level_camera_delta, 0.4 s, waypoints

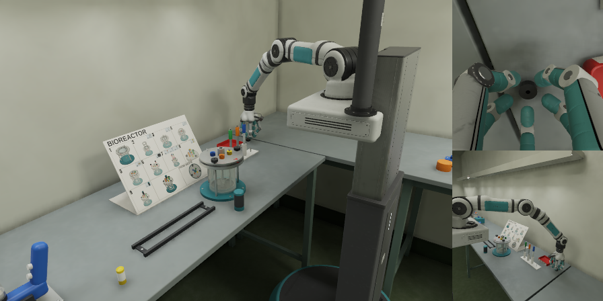R 112 630 1756, 0 100 -1, -96 0 28, 38, tips 0 -27 146, 25 -8 146, 16 21 146, -16 22 146, -26 -8 146. Base. Camera 673, -1 38 92, 100 4 0

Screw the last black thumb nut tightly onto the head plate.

R493522508501501501502t500499501i501499501m501501501r500501501l499499501 B500500500
